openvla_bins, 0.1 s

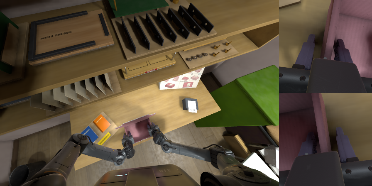R 105 309 897, -18 -14 97, 94 -33 13, 40. L -113 385 867, -18 -14 97, 94 -33 13, 40. Base. Head -5 69. Camera 973, 0 -36 -93

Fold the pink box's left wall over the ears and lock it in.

128 128 127 128 128 128 109 128 128 126 128 128 128 109 128 128 128 128 128
